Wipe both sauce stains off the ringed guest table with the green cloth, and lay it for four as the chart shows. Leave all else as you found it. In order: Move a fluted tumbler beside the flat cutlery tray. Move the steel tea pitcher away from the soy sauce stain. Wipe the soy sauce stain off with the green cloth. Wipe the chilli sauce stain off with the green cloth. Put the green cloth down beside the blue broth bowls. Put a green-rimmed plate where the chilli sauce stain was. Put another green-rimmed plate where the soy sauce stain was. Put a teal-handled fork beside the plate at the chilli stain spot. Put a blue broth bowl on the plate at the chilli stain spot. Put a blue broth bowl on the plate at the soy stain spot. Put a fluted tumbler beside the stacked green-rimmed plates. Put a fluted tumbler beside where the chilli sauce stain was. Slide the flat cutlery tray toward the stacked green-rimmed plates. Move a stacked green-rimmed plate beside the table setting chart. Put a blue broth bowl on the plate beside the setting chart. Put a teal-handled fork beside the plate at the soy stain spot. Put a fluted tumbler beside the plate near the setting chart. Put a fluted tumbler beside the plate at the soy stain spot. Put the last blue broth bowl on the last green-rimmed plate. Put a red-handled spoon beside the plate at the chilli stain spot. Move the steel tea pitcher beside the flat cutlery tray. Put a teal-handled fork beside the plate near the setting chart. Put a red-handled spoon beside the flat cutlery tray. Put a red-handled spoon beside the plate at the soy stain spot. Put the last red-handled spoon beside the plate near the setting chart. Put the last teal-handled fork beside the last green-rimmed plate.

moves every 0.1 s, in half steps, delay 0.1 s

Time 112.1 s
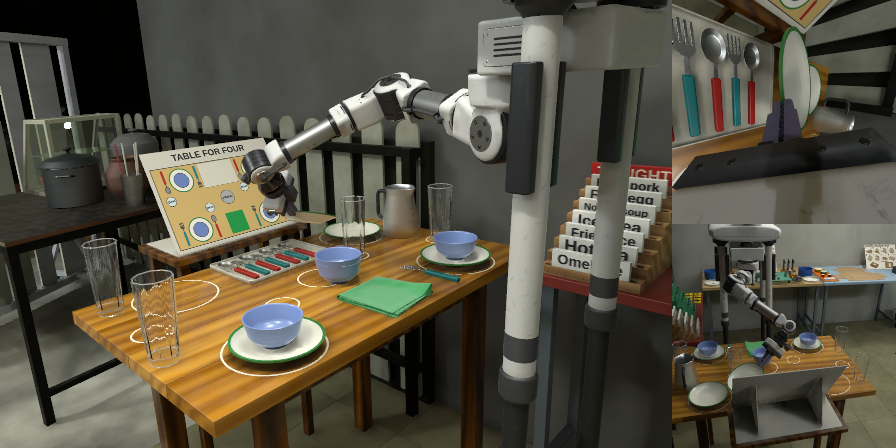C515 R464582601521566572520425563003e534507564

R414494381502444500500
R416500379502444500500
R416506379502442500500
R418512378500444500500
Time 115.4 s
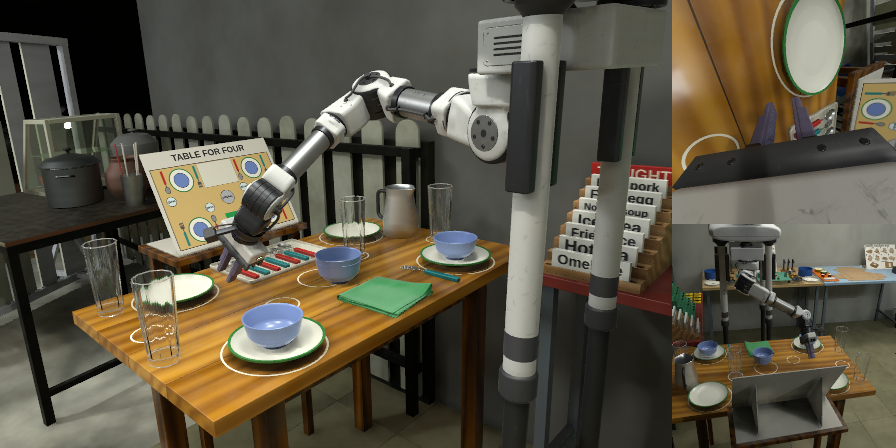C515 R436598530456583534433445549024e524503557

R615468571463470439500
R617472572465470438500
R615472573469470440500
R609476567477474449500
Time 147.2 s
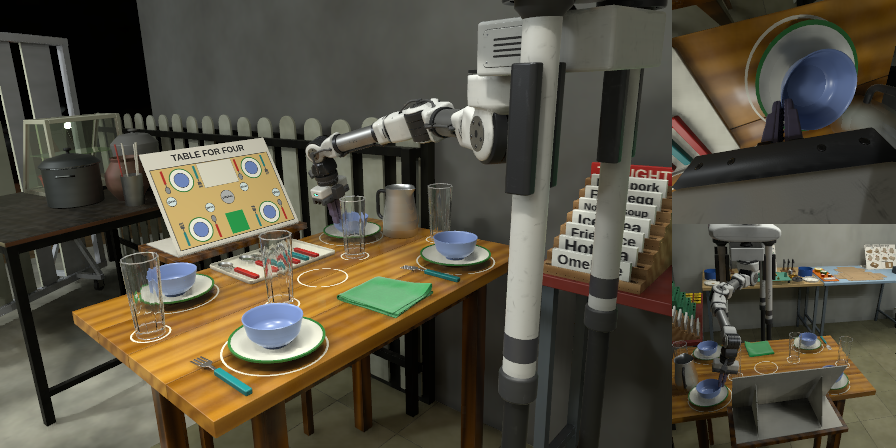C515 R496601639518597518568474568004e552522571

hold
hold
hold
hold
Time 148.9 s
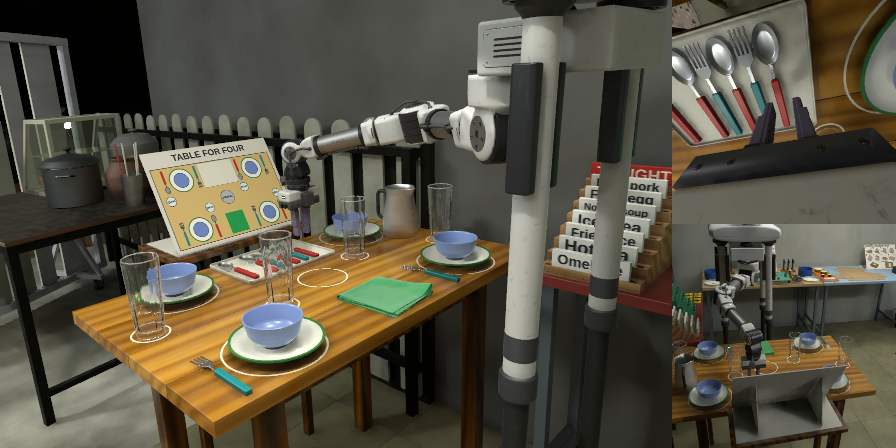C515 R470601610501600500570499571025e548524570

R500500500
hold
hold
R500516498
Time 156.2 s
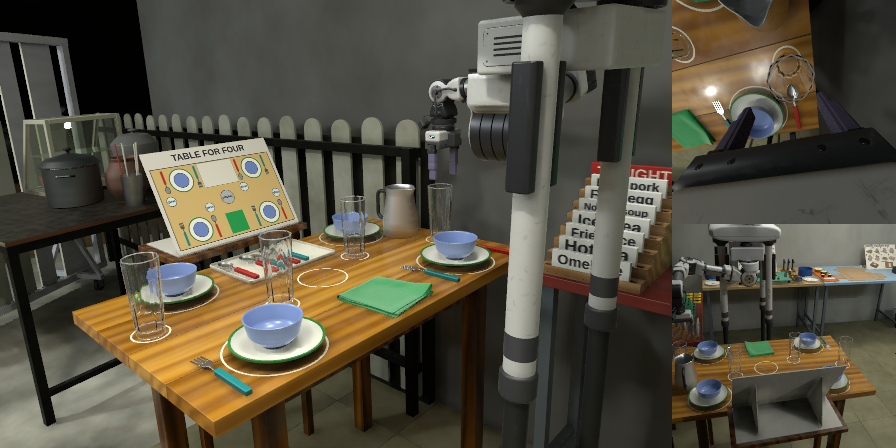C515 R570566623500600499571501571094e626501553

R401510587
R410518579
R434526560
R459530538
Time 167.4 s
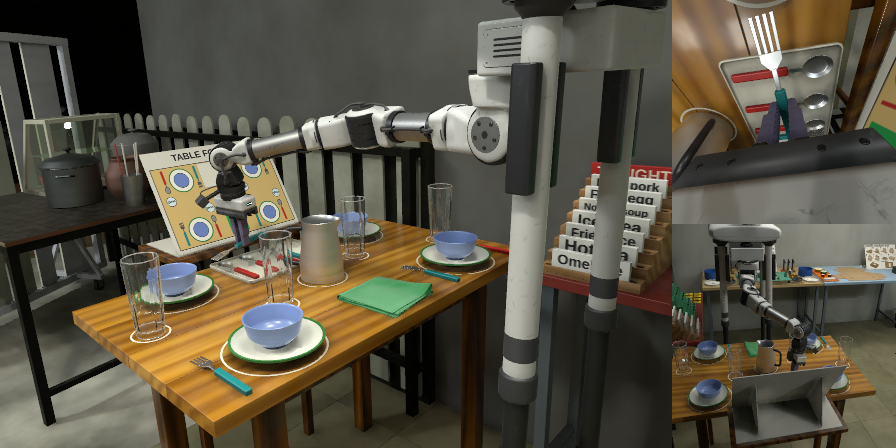C515 R433596579507599511417500555013e517522554

R451500471510384499500
R449504465510382501500
R449510465508384503500
R453522468508392503500
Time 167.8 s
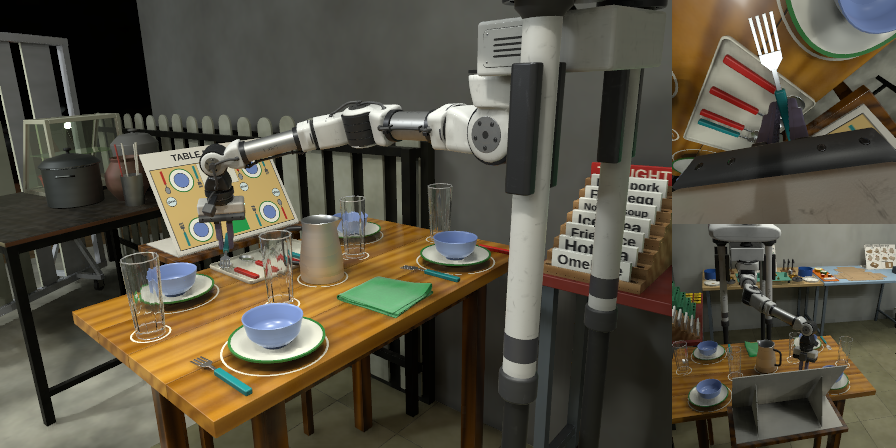C515 R423596572495598520403500477013e515521552

R462538473507408503500
R477552481505442503500
R491558493500476502500
R498556500
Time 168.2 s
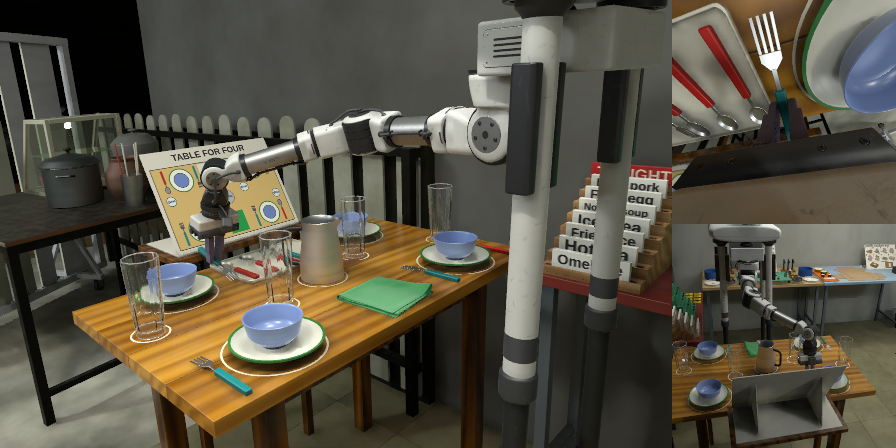C515 R417605567483597517429500430013e515525552

R500548500500500500500
R502532500
R502522500502500500510
R500512502502500502509
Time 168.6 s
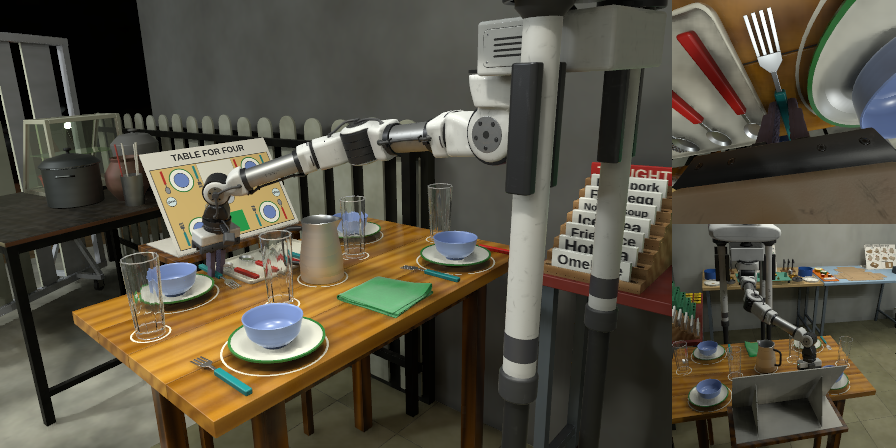C515 R417612567483597516429500429013e514531551

hold
hold
hold
R500500500500500500500
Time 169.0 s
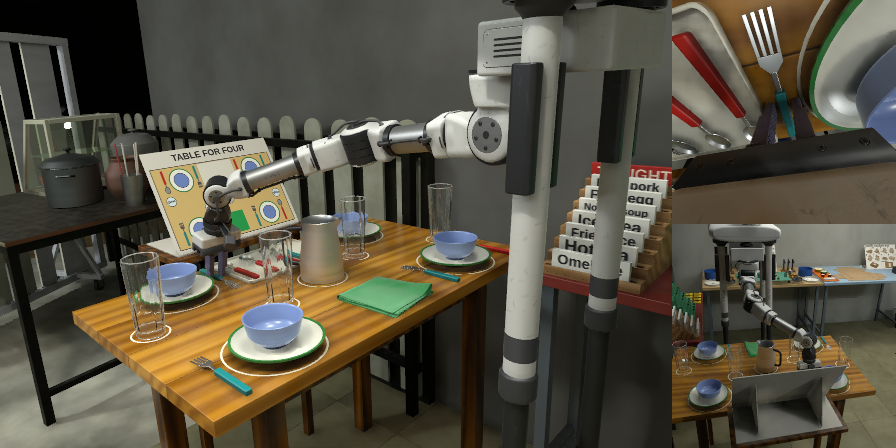C515 R417614568483597517429500429022e514531551

R500498500
hold
hold
R500482500
R502464502
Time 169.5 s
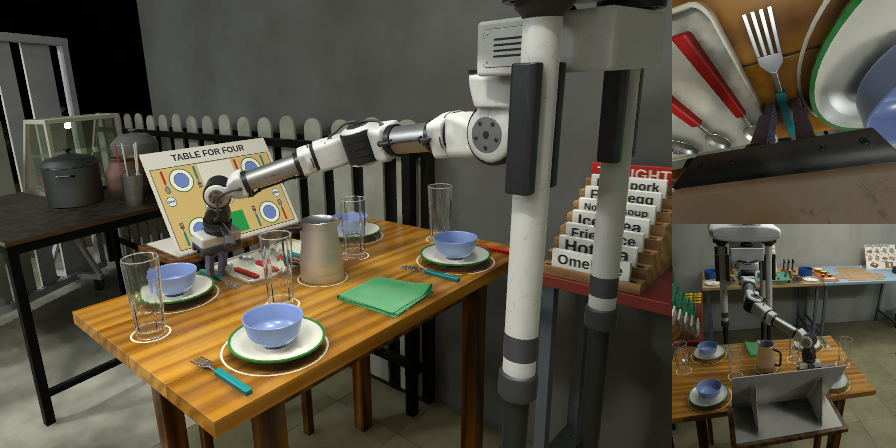C515 R417613567483597517429500429022e514531551

R519452505495500495500
R540454513488500486503
R559460520479498481500
R570472520477498477500
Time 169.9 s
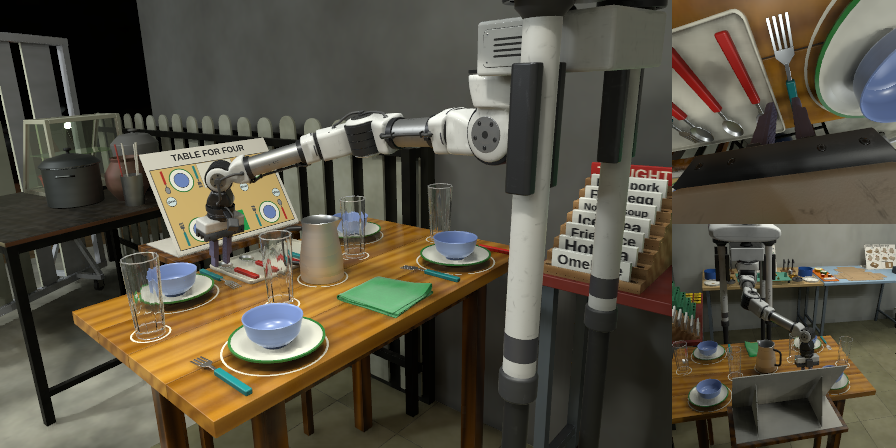C515 R422604569488599512429500429024e516527553

R563490519481500480500
R544500512488500488500
R523506507
hold
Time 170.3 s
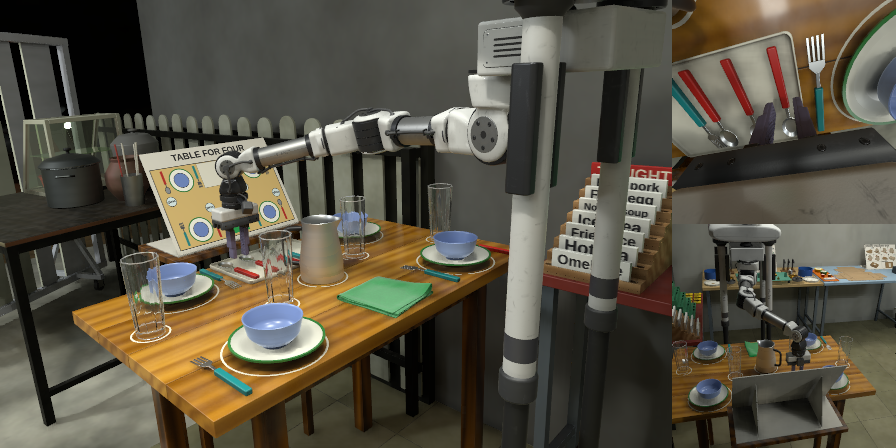C515 R433602572499600500430500429025e521526557

hold
hold
hold
R500518500
R500536498
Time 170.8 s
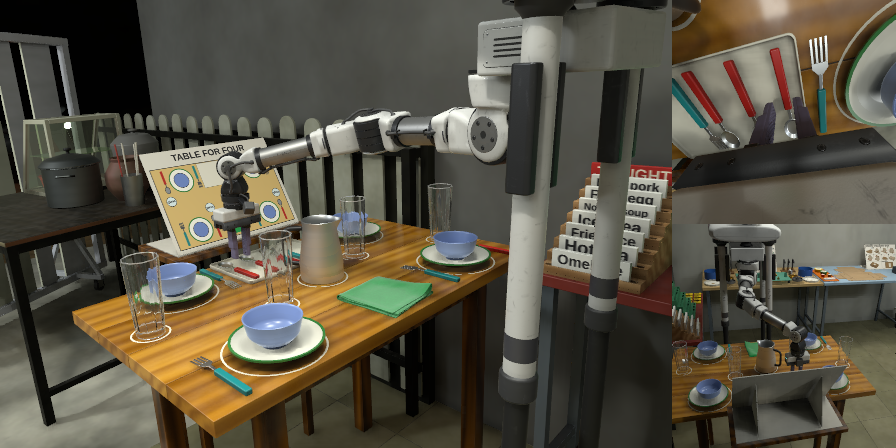C515 R433602573499600500430500429025e521526557

R500548498
R500544498
R500532500
R500520500
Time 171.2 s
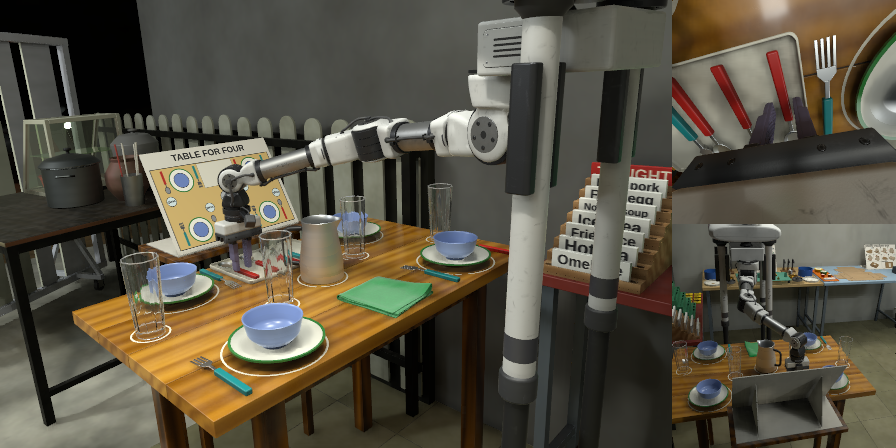C515 R433611572500600500430500429025e520530556

hold
hold
hold
R500500500500500500475
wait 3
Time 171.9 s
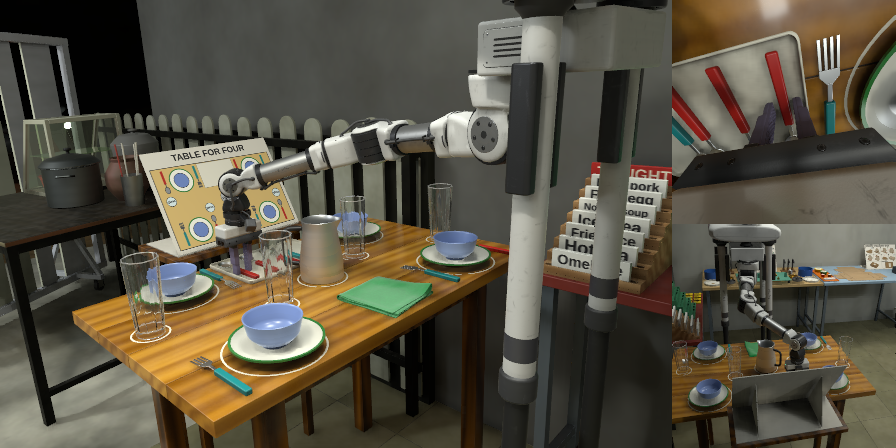C515 R433613572500600500430500429025e520532556

hold
hold
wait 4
R500480500
R503458504500506500500
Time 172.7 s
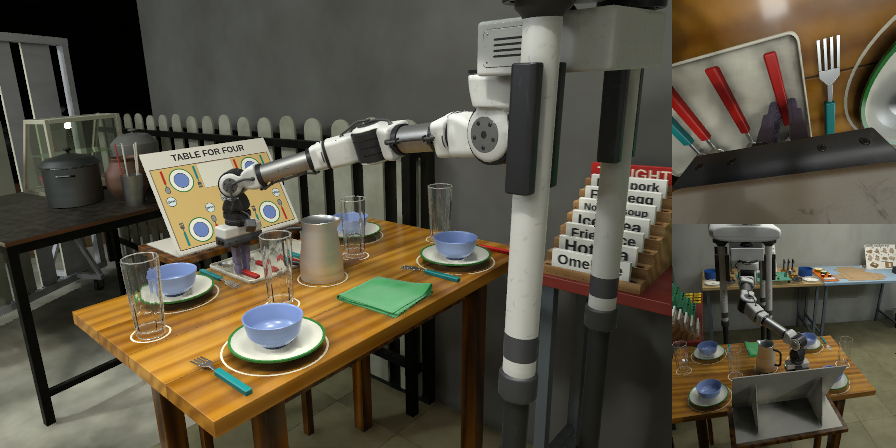C515 R433613572500600500430500429013e520532556

R517444522500530500500
R534446542498558498500
R553454563498588500500
R563460576498608500500
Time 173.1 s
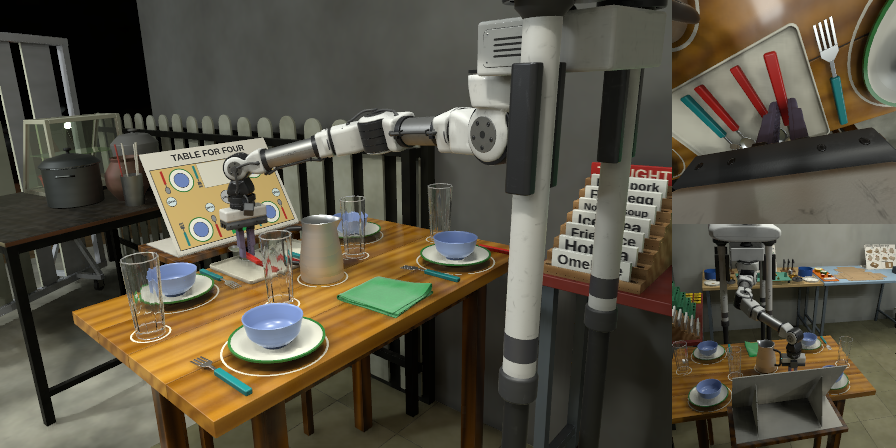C515 R438602578500600500413500450013e524526559

R566470580500620500500
R561476576500622498500
R557484575500622498500
R555488575500622500500
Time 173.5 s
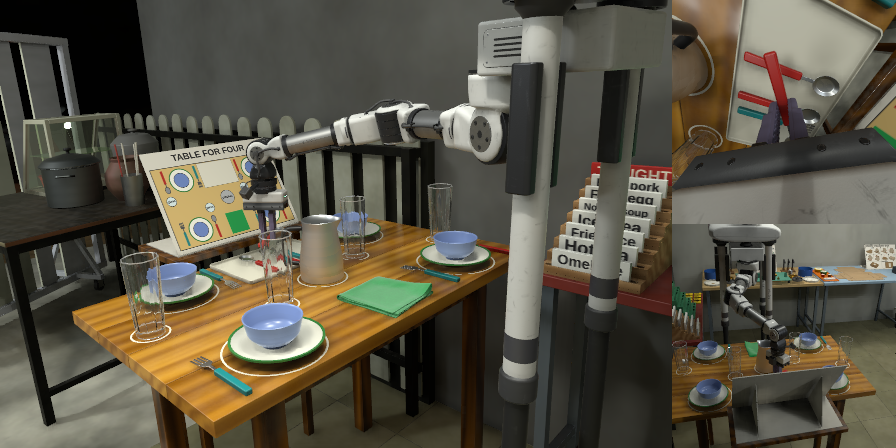C515 R451597593500600500405500531013e534522565

R555494575500624500500
R555502573500622500500
R557508575500622500500
R559516574500622500500
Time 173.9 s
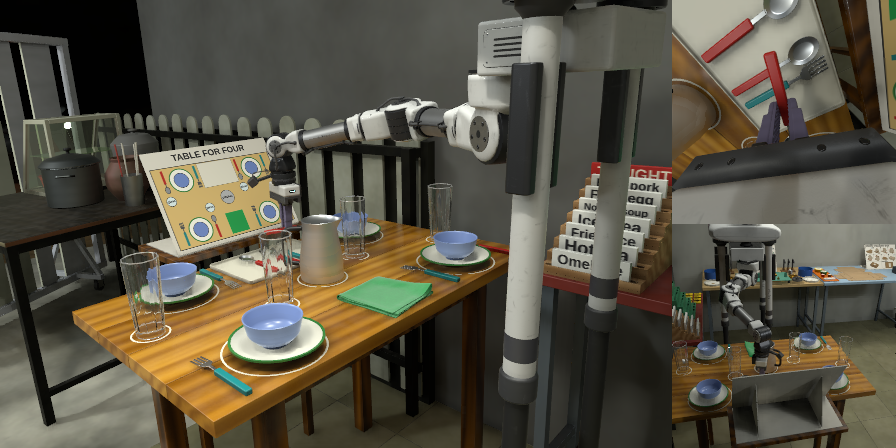C515 R462596609500600500461500592013e540521567

R564522578500624500500
R564532578500620500500
R558544569500606500500
R546556554500586500500
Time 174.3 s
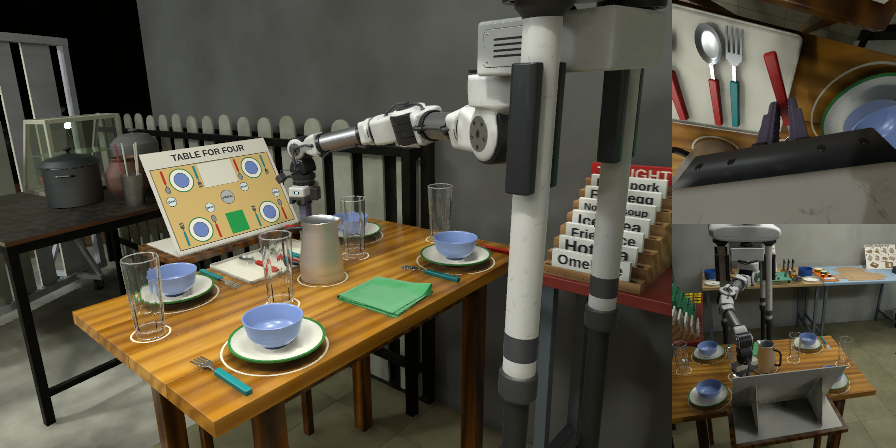C515 R474601624499600500544501590013e544524569

R527560533502554498500
R510558513502524498500
R500540500
R500520500500502500510
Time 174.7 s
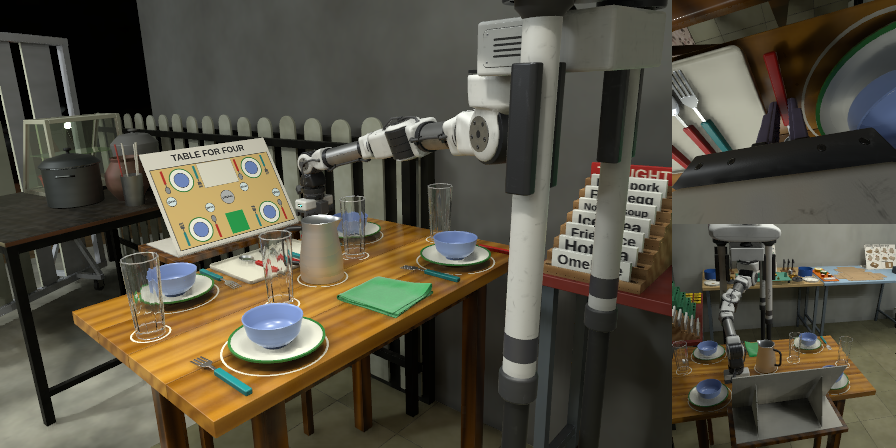C515 R479613630500600500571500571013e540532567

R500506500500500500509
hold
hold
hold
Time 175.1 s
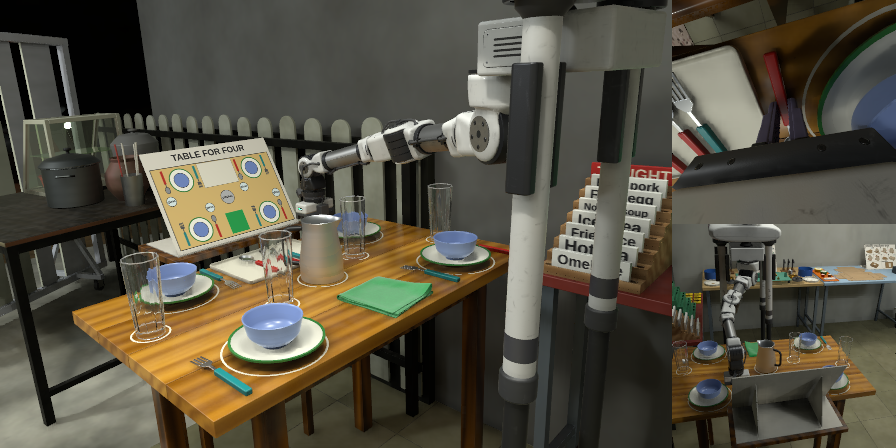C515 R479614630500600500571500571016e539533566

hold
hold
hold
R500478500
R495456497
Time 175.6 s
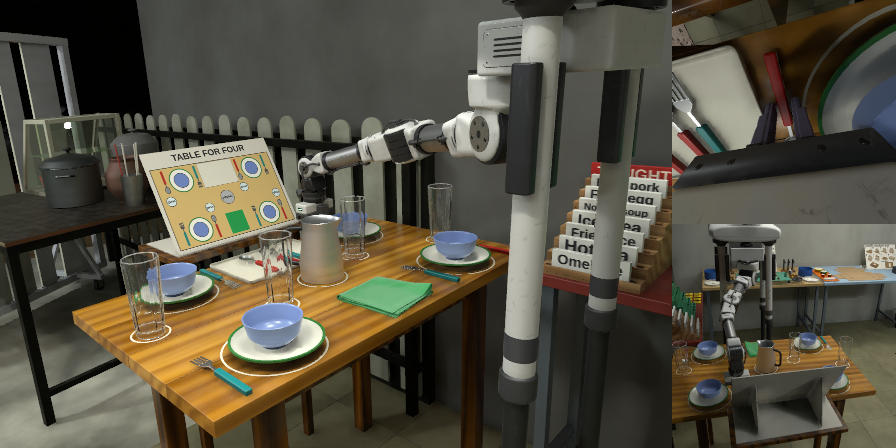C515 R479614630500600500571500571022e540534566

R482444476
R468450448500500500503
R448458416
R433466396
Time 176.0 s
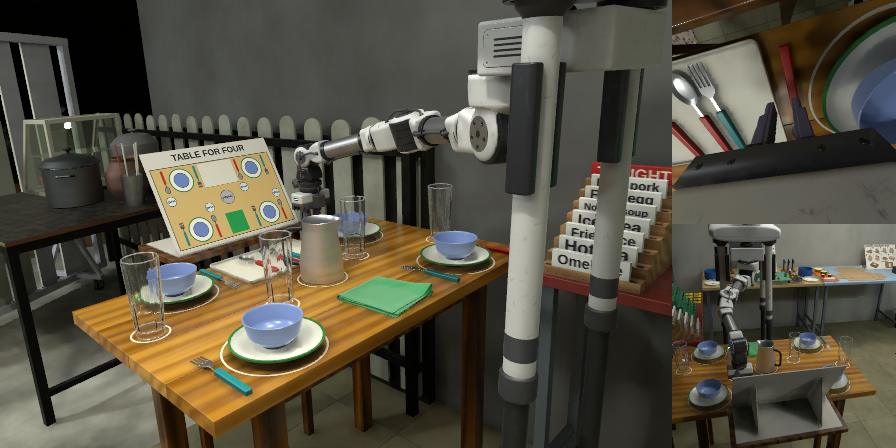C515 R475604623500600500571500571022e545524569

R424478388498498500500
R426490393
R442506419
R464518448
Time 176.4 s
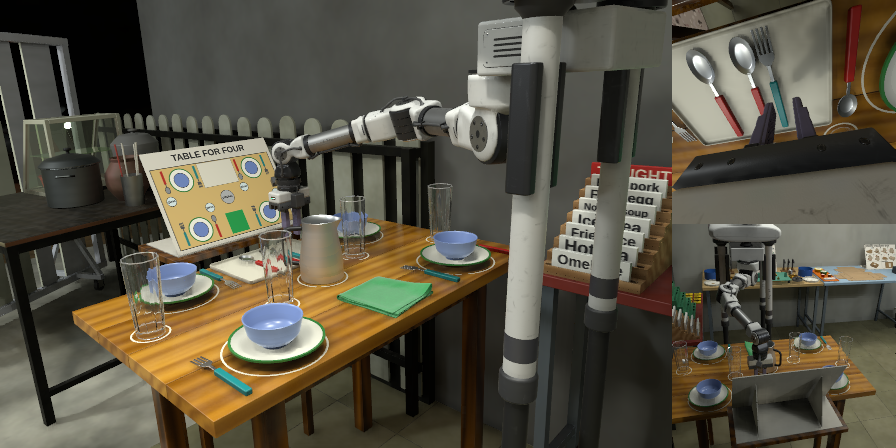C515 R462600604500600500570500571025e543520568

R485516478
R495508493
hold
hold
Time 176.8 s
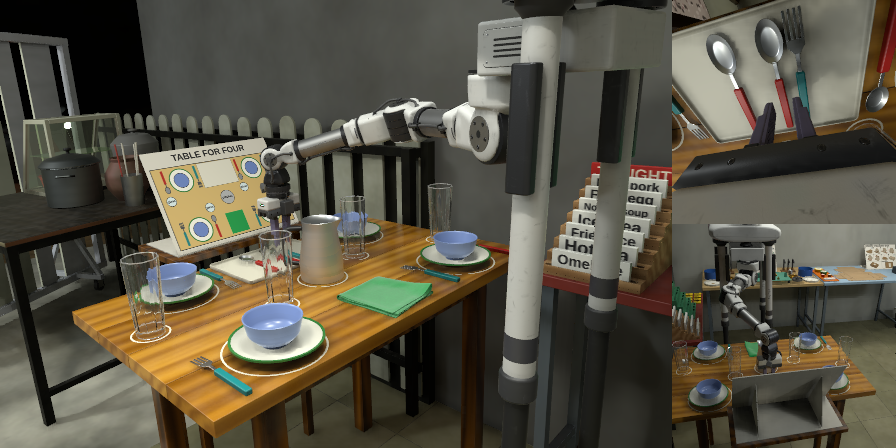C515 R457602597500600500570500571025e540521567

R500500500
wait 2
R498518498
R495536497
R495548497
R498544500
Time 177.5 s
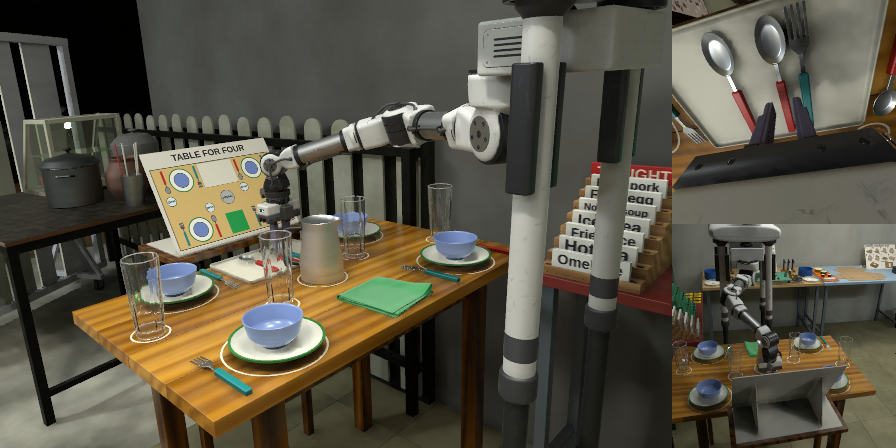C515 R457607596500600499570500571025e539523567

R502534500
R500518502
R500508500
hold
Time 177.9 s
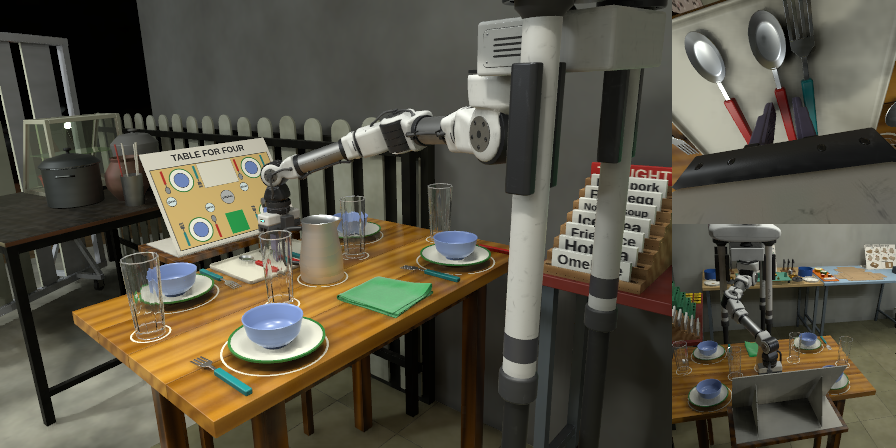C515 R457613597500600500570500571025e537527566

hold
R500500500500500500475
hold
hold
hold
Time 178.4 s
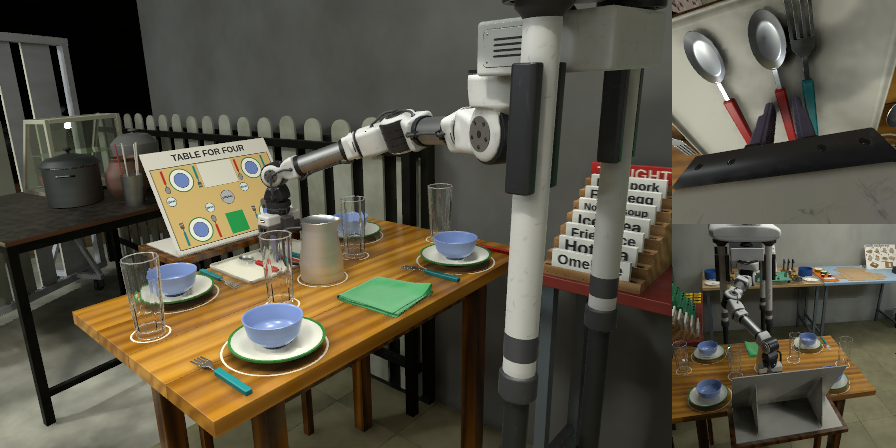C515 R457613596500600500570500571016e537527566

hold
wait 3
R500480500
R497458496
R483436480
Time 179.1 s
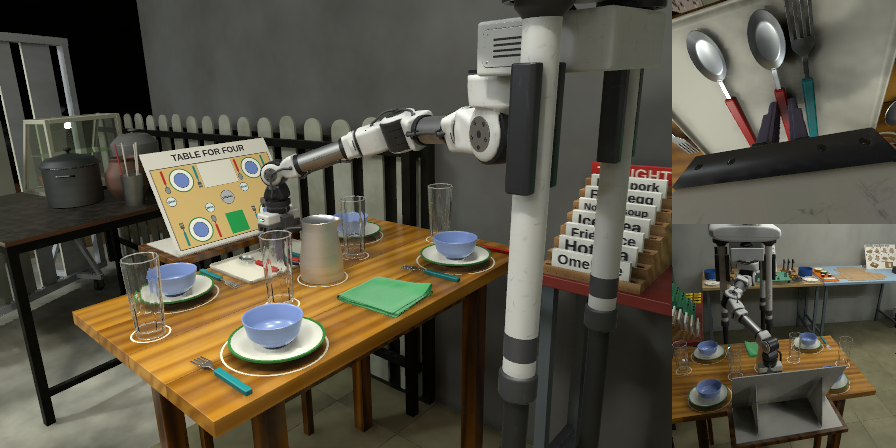C515 R457611596500600500570500571013e538527566

R466424458
R450416432502500502500
R442412417
R440414407502500502500
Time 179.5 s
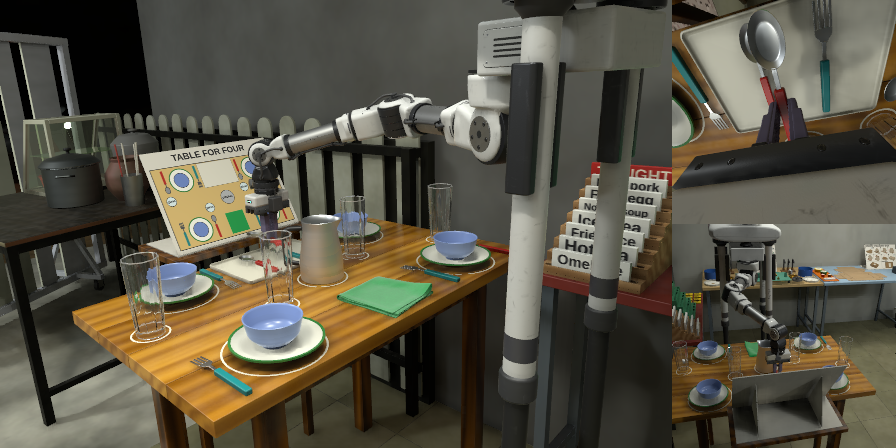C515 R449596587499600501570500571013e536518566

R444418403503500504500
R451424396503500504500
R460426388503500504500
R475432382503500504500
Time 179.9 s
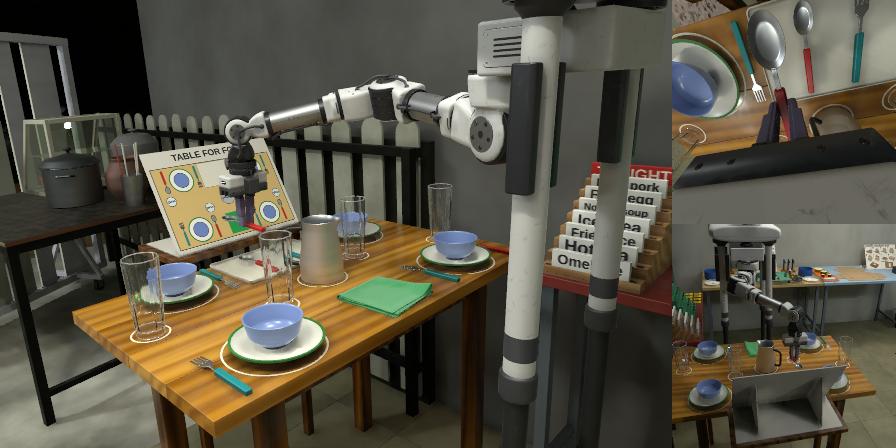C515 R438579566497600503570500571013e530508562

R493440378505500505500
R515450377505500505500
R535458376505500505500
R556468381503500504500e525466503
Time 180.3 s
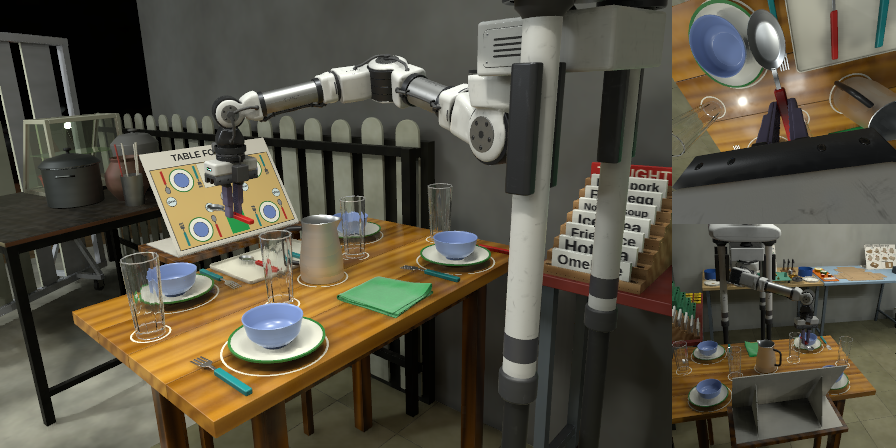C515 R438568542493600507570500571013e529497559

R573474387503500504500e532484512
R584480397505500503500e533506520
R593482404505500505500e534498515
R603490411505500503500e534498515
